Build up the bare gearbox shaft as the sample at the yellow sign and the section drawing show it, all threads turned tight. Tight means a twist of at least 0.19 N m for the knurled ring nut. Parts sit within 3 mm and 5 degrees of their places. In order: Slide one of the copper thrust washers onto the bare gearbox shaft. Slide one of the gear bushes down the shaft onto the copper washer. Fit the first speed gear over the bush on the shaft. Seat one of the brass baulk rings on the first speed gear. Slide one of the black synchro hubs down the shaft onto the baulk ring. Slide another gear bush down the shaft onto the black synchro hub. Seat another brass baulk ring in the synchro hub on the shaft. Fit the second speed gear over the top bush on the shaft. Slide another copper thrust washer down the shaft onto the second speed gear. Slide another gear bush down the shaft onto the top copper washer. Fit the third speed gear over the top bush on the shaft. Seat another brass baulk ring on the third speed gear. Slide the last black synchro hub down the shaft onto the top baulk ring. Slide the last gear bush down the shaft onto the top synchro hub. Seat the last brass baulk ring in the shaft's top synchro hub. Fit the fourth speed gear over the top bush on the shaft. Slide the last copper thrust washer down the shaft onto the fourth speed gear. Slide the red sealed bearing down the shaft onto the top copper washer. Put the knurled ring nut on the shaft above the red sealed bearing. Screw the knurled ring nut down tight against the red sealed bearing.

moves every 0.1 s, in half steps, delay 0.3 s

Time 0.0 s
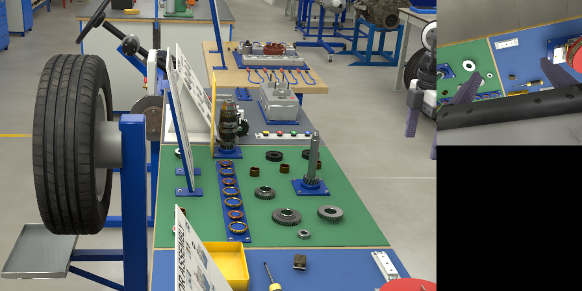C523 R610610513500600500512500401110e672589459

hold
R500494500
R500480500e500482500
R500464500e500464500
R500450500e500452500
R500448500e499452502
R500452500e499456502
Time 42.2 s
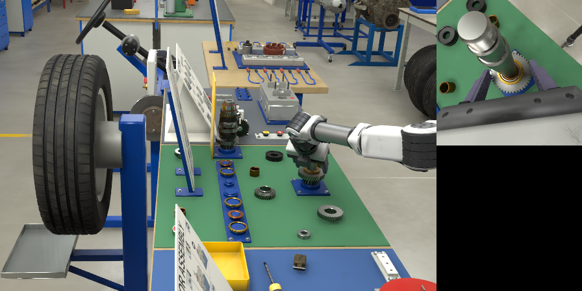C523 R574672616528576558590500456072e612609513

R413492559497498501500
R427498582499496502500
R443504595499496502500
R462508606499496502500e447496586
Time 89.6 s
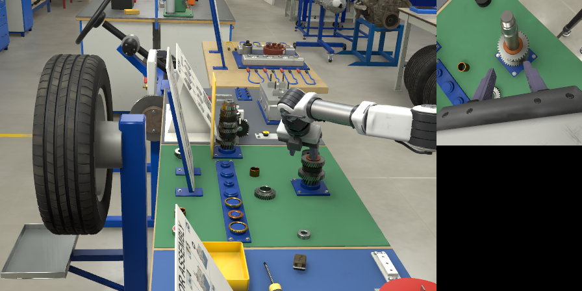C523 R563657607526582552590500456052e612599514

R442536588499502502500e439516589
R446540588499502502500
R453544582499502502500
R462544571499502502500
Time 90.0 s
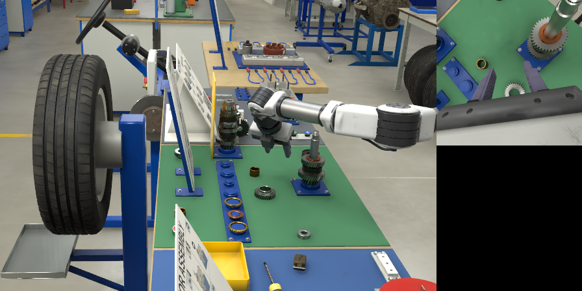C523 R547661618528581551588499452052e598604529

R471540555
R481534535
R490526518500500500500
R497514507
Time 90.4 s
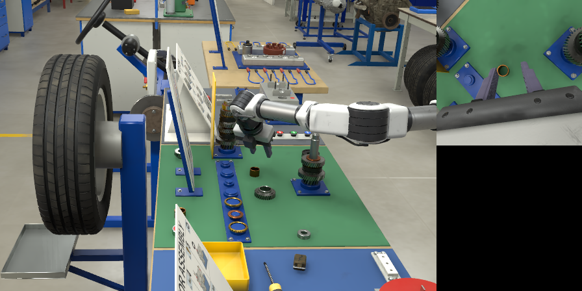C523 R537669634529582550587499451043e588609547

hold
hold
hold
R501514498
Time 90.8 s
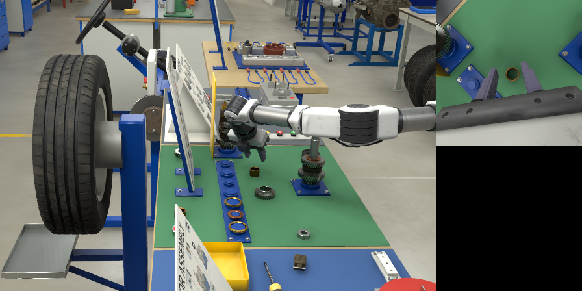C523 R535675639529582549587499450043e586613553

R501526498
R501538498
R500538500
R500536500
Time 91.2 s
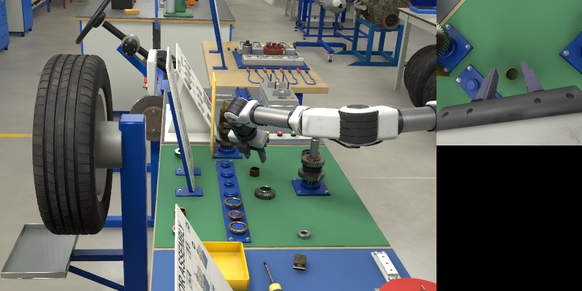C523 R535677639529582549587499450043e586613553

R500528500
R500518500
R500512500
hold
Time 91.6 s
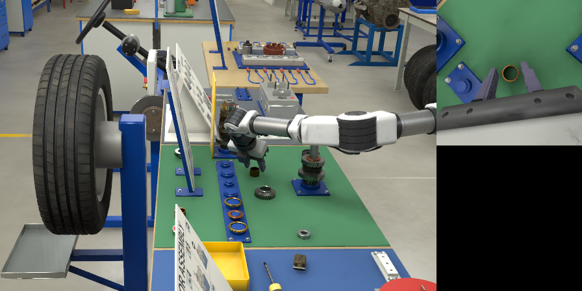C523 R535684639529582550587499450043e586617554

hold
R500500500502500501460
R500500500502500501460
R500500500500500500460
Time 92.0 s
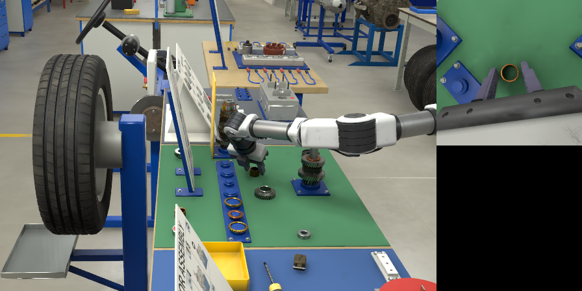C523 R535686639529582550587499450043e586619554

R500498500500500500464
hold
R500500500
hold
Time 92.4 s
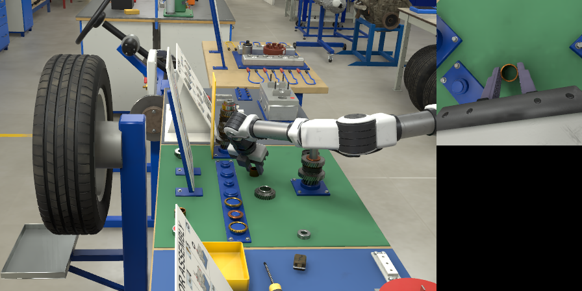C523 R535686639529582550587500450030e586619554

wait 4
R500480500
R503458499
R509430495
R516414492
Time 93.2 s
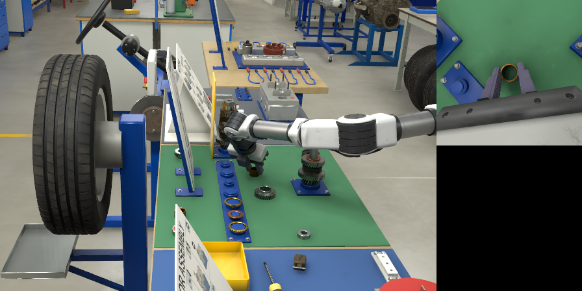C523 R535685639529582550587500450030e586619554

R525404487e512438466
R536402482498498499500
R542402478
R547408476500498500500
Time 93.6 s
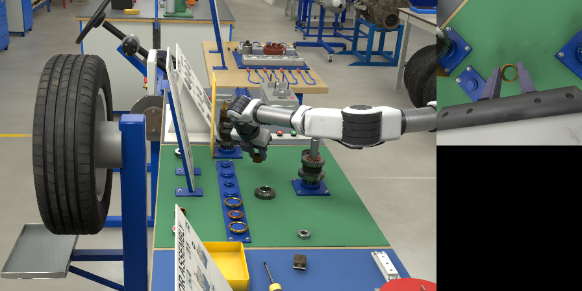C523 R538669637528582550587500450030e588609548

R552412474501498498500
R557416472501498498500
R565420469501498498500
R571428465501498498500
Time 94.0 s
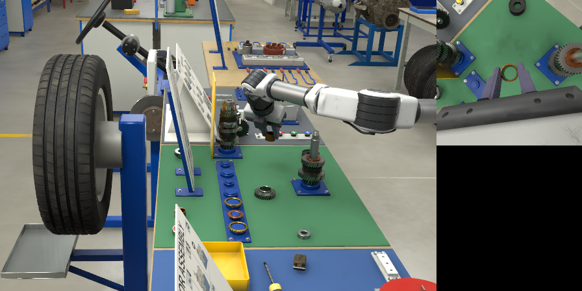C523 R546652633527582550588500452030e592600541

R577444461501496498500e558456440
R580462460e562462439
R574486462500498500500e555482445
R562508470501498498500
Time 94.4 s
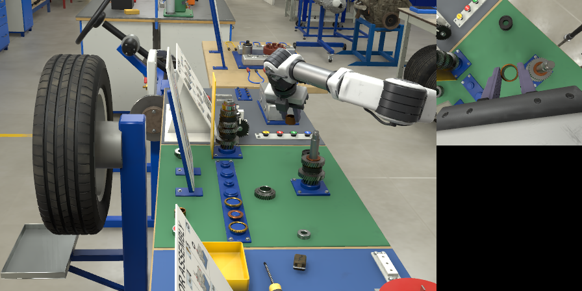C523 R560636627526582551589500454030e601590529

R541522480501498498500
R522524490
R509516495
hold
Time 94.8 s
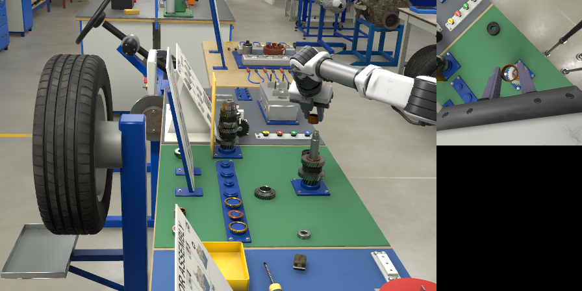C523 R574635619525582552590500456030e613586517

hold
hold
R500510500
R498524499
R500532500
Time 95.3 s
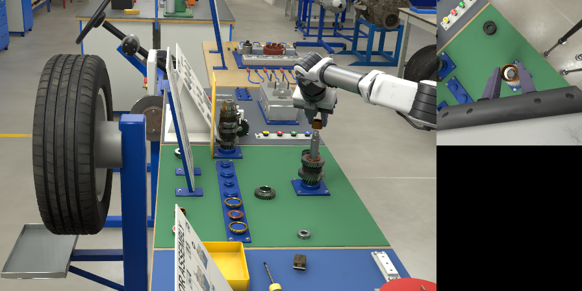C523 R576637619525582552590500456030e614587516

R500534500
R500534500
R500536500
R499540502
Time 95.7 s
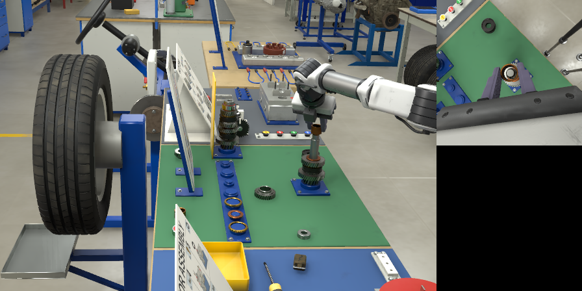C523 R575642619525582552590500456030e613589516

R500546500
R500544500
R500542500e495512502
R500536500
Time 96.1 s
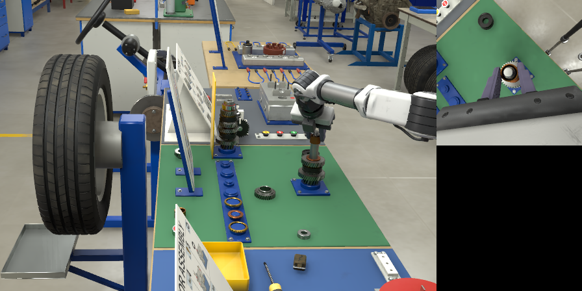C523 R575650619526582552590500456030e612593515

R500530500
R500522500
R500516500
R500510500
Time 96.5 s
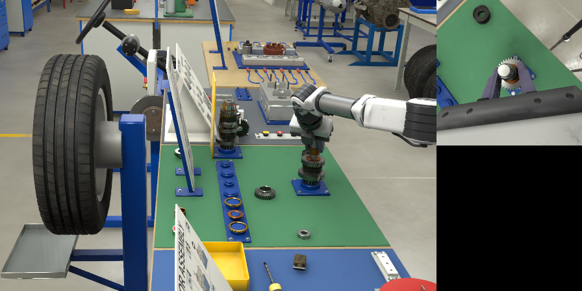C523 R575658619525582552590500456030e611596516

hold
hold
R500500500
hold
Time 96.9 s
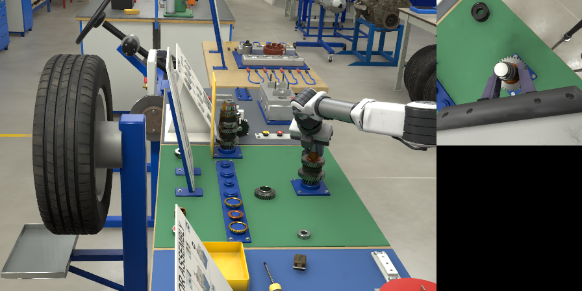C523 R575660619525582552590500456030e611598515

hold
hold
R500500500500500500511
hold
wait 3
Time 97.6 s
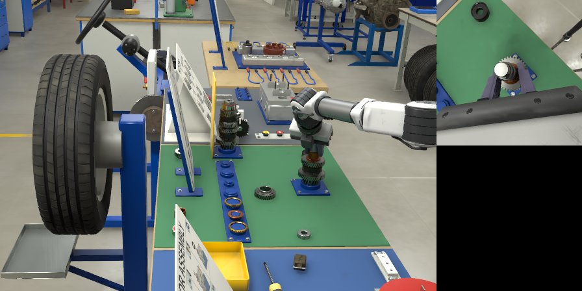C523 R575660619525582552590500456030e611597515

hold
R496498494500500500533
R487492479
R473484461
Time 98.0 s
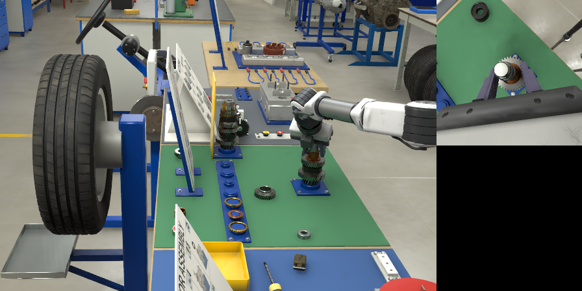C523 R576660619525582552590500456041e611597515

R453482446500498500500
R432490444500496500500
R412512457500496500500
R404534475498494499500
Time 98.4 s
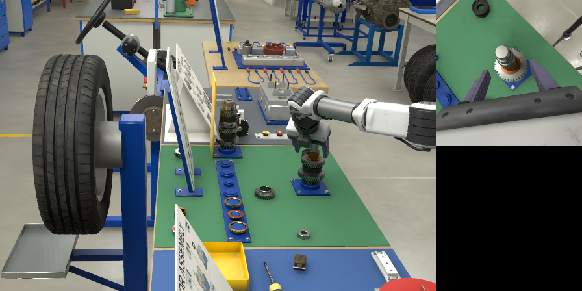C523 R572658613525582552590500456074e613597514

R404552490498494499500
R414560499499494502500
R429560503499496502500e462534540
R449554503499496502500e472528532
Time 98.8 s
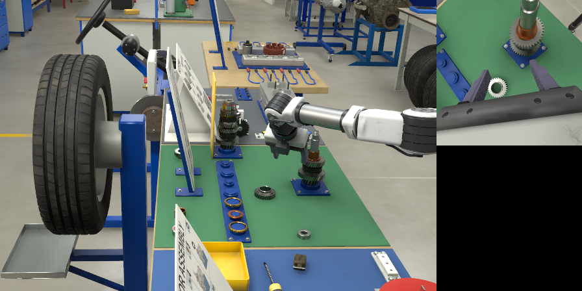C523 R554661605524582553592499460074e610602516

R471544503e483520521
R487532501
R495514502
hold
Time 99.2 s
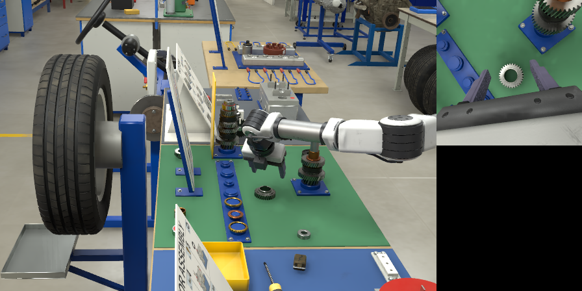C523 R541674605522582553593500462074e601610525

R500502500
hold
hold
R501512498
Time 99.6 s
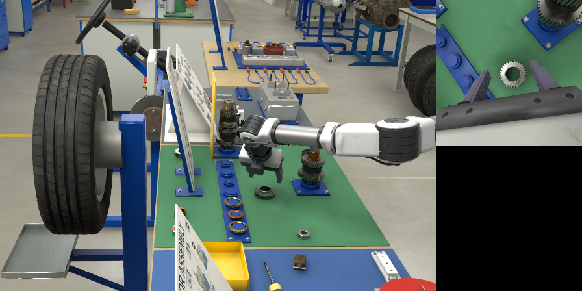C523 R540676606522582553593500462074e601611525

R501526498
R501538498
R503540499
R503534499
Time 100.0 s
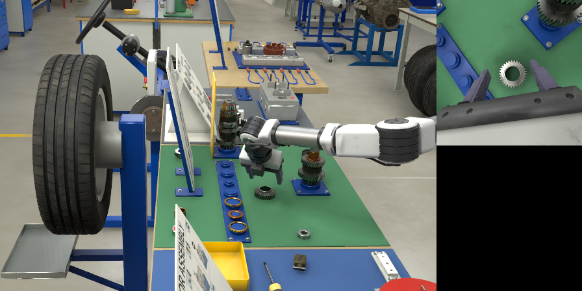C523 R540678605522582553593500462074e601611525

R500526500
R500518500
R500512500
hold
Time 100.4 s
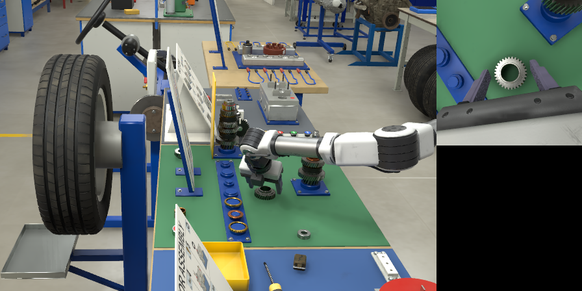C523 R541685605522582553593500462074e601616525

hold
R500500500500500500460
R500500500500500500460
R500500500500500500460
R500500500500500500460
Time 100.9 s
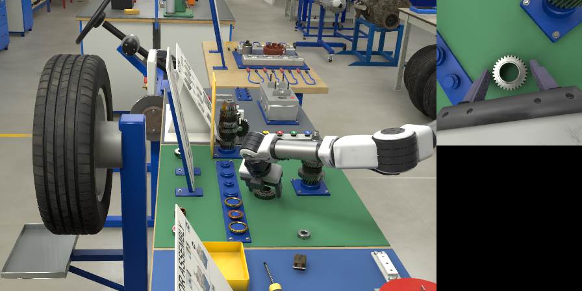C523 R541687605522582553593500462074e601617526

R500500500500500500490
R500500500500500500490
R500500500500500500490
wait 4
R500478500
R502454501
R509422504
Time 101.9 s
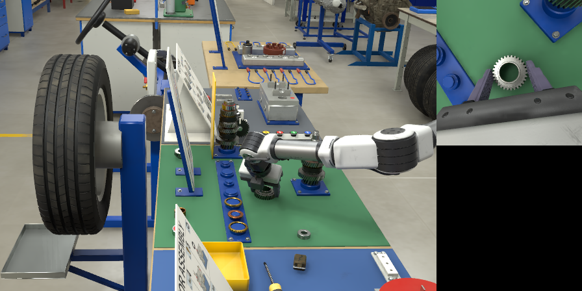C523 R541687605522582553593500462061e601617526

R519404506
R527392509500502500500
R533392514e514436488
R541394515501504498500e519438486
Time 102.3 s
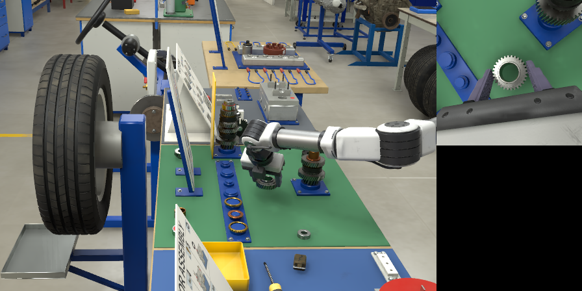C523 R542674605521582553593500462061e602610523

R549398518e521442487
R556402521501504498500e522444488
R564408524
R573420528500504500500
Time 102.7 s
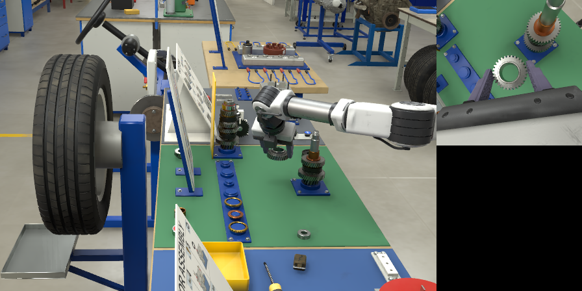C523 R549654608523582553592500461061e605600521

R580436531500504500500
R578466530501506498500
R569494527
R547516517
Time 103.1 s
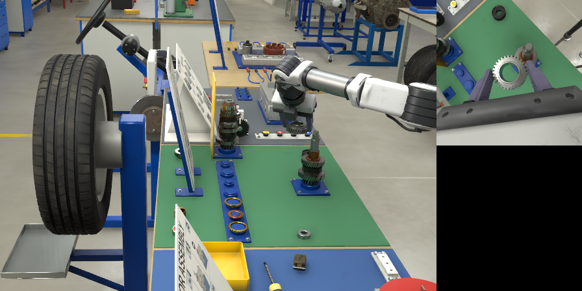C523 R563637614523582552591500459061e610589519

R525522508
R510516502500502500500
R502506501e503496499
hold
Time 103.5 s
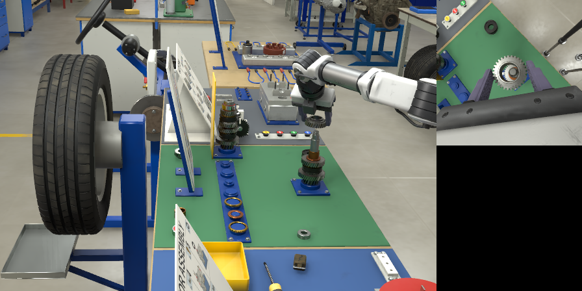C523 R575636619525582551590499457061e614586516

hold
R498514499
R498532499
R500550500
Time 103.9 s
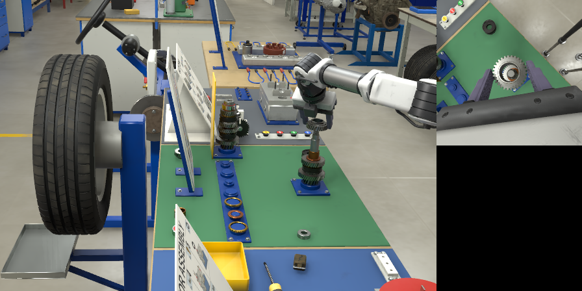C523 R576638619525582551590500456061e614586516

R500560500
R500558500
R500548500
R500538500
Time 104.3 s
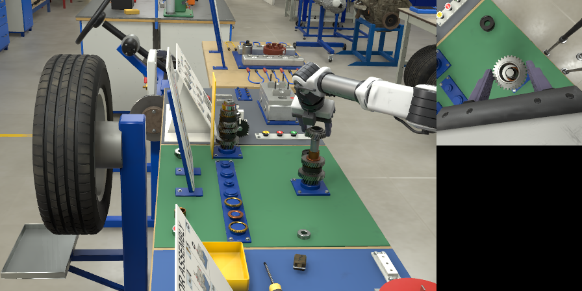C523 R575645619526582551590499456061e613589516

R501532498
R501530498
R500528500
R500524500
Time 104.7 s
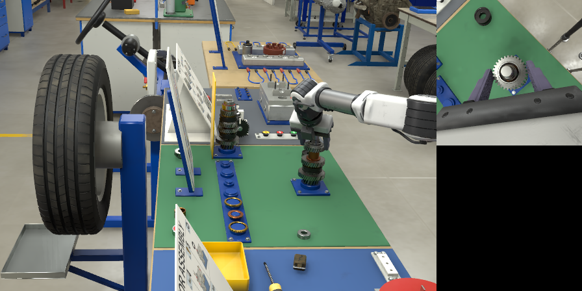C523 R575656619526582551590499456061e611595516

R500518500
R500510500502500501500e500500500
hold
hold
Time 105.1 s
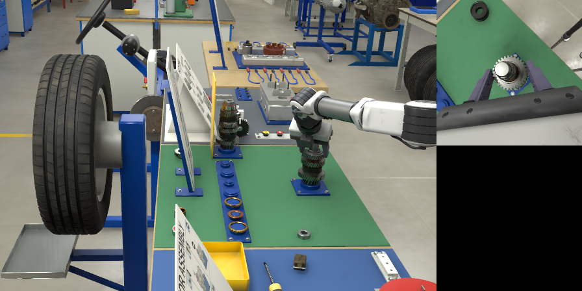C523 R575661619526582551590499456061e611598516

R500502500
R500500500500500500500
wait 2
R500500500
R500498500
hold
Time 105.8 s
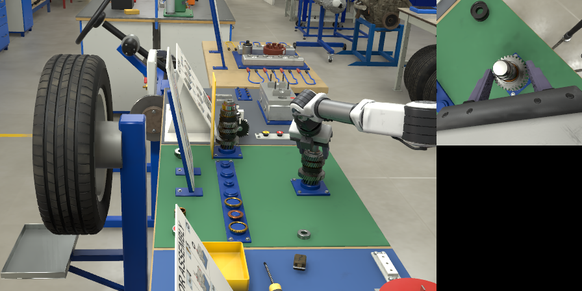C523 R575661619525581552590500456061e611597516

hold
hold
R500500500500500500511
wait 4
R494496489
R485488474
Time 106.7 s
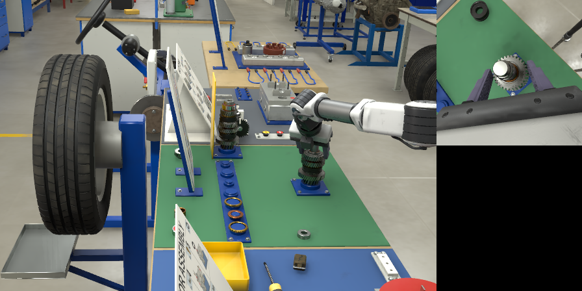C523 R575661619525582552590500456072e611597516

R467482454500498500500
R447480439500496500500
R426486434500492500500
R411496437498490499500
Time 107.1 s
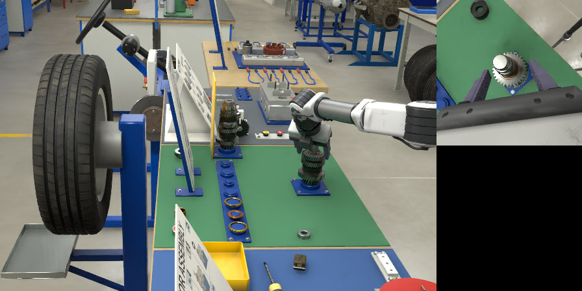C523 R574660616525582552590500456072e612597515

R404508445498490499500
R400516449500490500490
R396522452499490502500e466522529
R397526457499488502500e461520536
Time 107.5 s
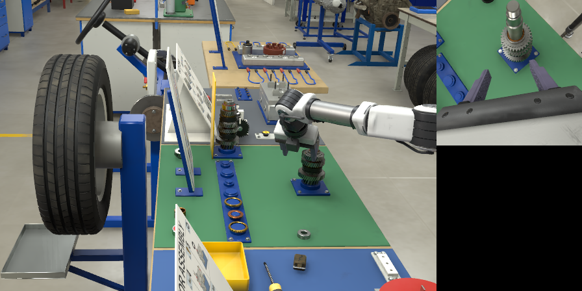C523 R558657602523582553592499461072e612600514

R397530461499488502500e459524541
R399536462499488502500e453526550
R406538465499490502500e454530552
R421538471499492502500
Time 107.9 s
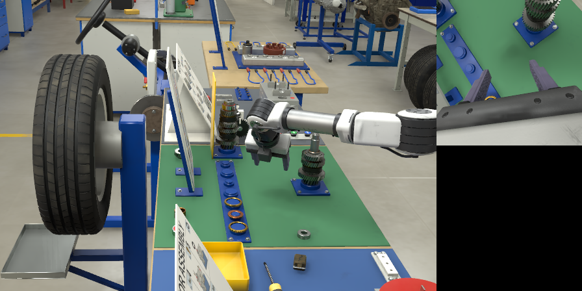C523 R540661593519582555594500467072e607603519

R445536481497494501500
R466534488497496501500
R483524495
R494512498500498500500
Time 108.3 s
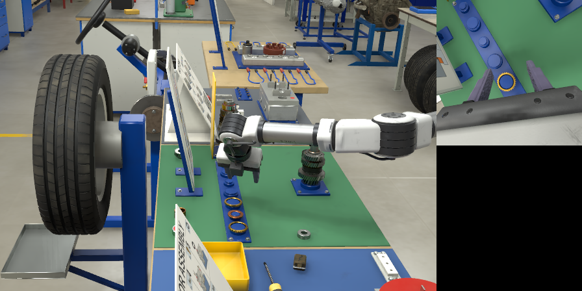C523 R520669585515581556597500474062e597611531

R499502502
hold
hold
hold
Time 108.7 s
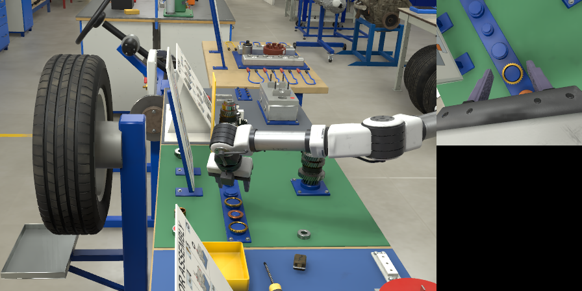C523 R517673584515582556597499475062e596613533

R500512500
R500526500499500502500
R500538500
R500540500
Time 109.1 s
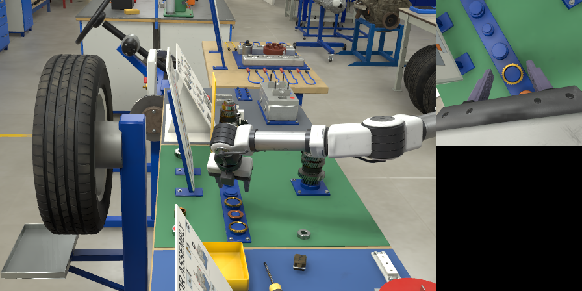C523 R517673584514582556597499476062e596613533

R500536500
R500528500
R500518500
R500510500
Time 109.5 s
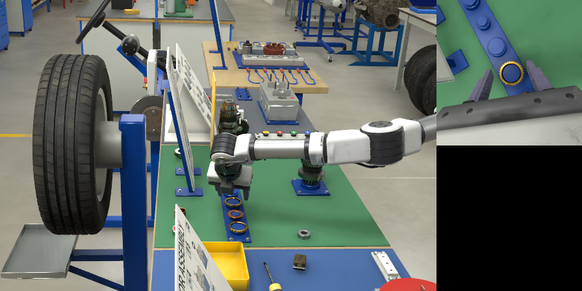C523 R517681584514582555597500476062e595616533

hold
hold
R500500500500500500460
R500500500500500500460
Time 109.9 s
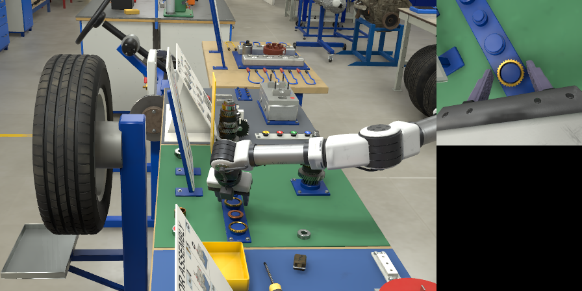C523 R517684584514582556597500476062e595619534

R500500500500500500460
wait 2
R500500500500500500460
R500500500500500500490
R500500500500500500490
R500500500500500500490
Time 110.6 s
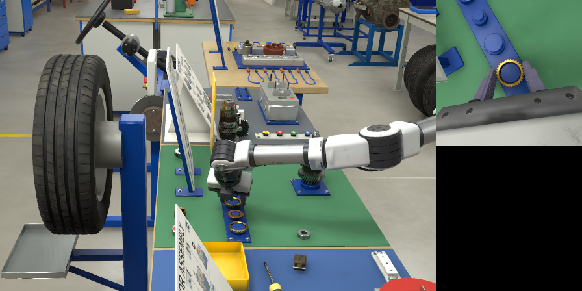C523 R517684584514582555597500476048e595619534

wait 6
R502480501
R502456501
R506426502
R514410508501502498500
R526402515500504500500
R538402522500506500500e522438472
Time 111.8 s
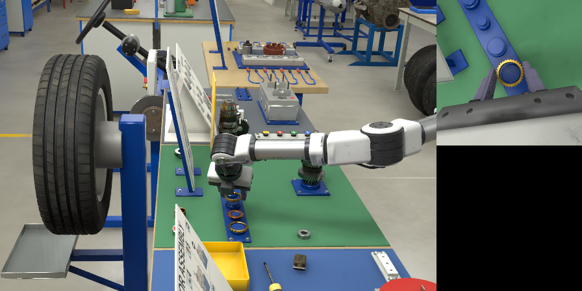C523 R517679584514582555597500476048e596617533

R555410529500506500500
R567420537501506498500
R576434542501508498500
R582444547501510498500
